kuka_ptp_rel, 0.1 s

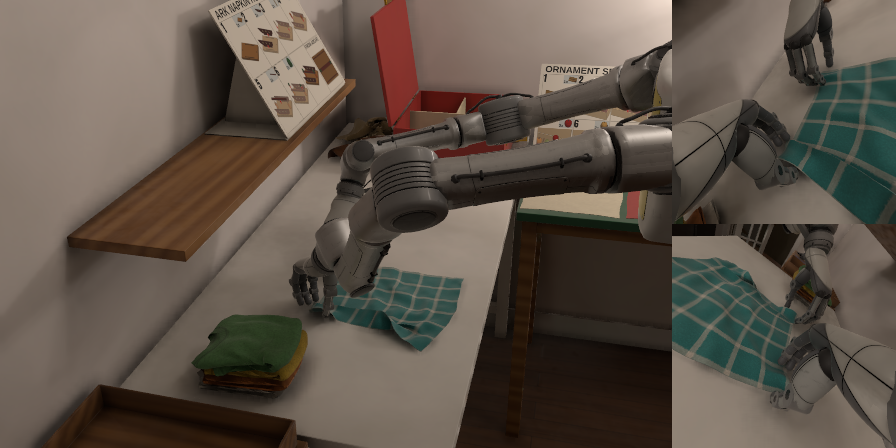R joints 63 22 -57 50 98 -62 -62, 741 -51 21, 0 3 -100, 5 100 3, 43, tips 14 21 134, 25 80 135, 7 80 135, -11 81 131. L joints 79 45 -120 84 16 -12 93, 720 144 26, 3 -2 -100, -83 56 -4, 43, tips 14 -21 134, 25 -80 135, 7 -80 136, -11 -81 132. Torso joints 745. Base. Camera 125 1362 888, 37 -82 -45, -92 -39 -4

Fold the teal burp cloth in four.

R: PTP_REL {A1 -0.19, A2 0.15, A3 0.29, A4 0.03, A5 0.21, A6 -0.11, A7 -0.95}
R: GRIP(43.2)
L: GRIP(42.9)
